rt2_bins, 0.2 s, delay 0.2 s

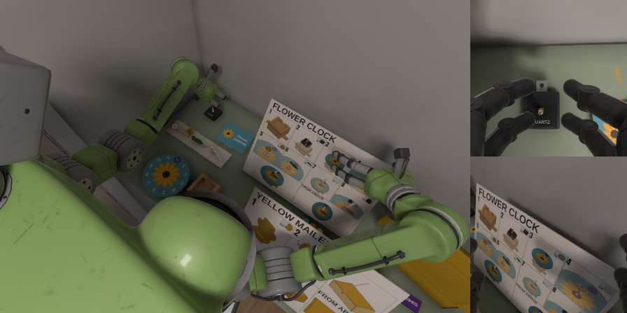R 461 -418 360, 74 35 -57, 43 -90 0, 126, tips 18 -74 147, 18 74 147, -18 74 147, -18 -74 147. L 686 109 96, 42 -14 -90, -31 -95 1, 25, tips 18 21 146, 18 -21 147, -18 -21 147, -18 21 147. Base. Camera 39 -274 991, 43 21 -88, 40 -92 -2

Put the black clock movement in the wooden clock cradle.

0 128 128 128 128 128 128 0 128 128 128 128 128 128 128 128 128 128 128 128 128 129 127 129 129 129 204 128 128 128 128 128 128 128 128 128 128 128 128 128 128 128
